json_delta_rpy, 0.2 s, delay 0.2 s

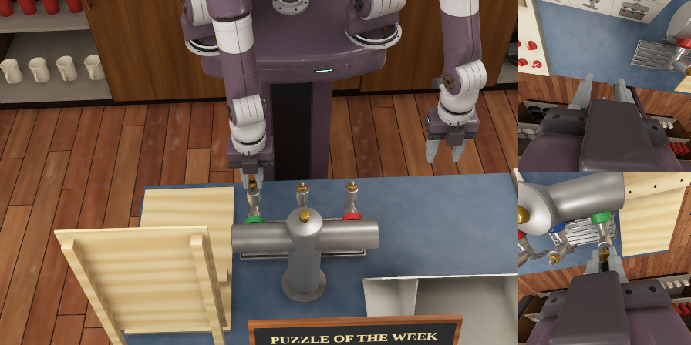R 386 -99 288, -1 0 -100, 0 -100 0, 18. L 353 315 317, -1 0 -100, -1 -100 0, 44. Base. Camera 1235 -33 1326, -64 -4 -76, 0 100 -5

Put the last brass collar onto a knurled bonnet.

{"right": {"position": {"x": -0.6, "y": -0.4, "z": -5.0}, "grip": 0.00}}
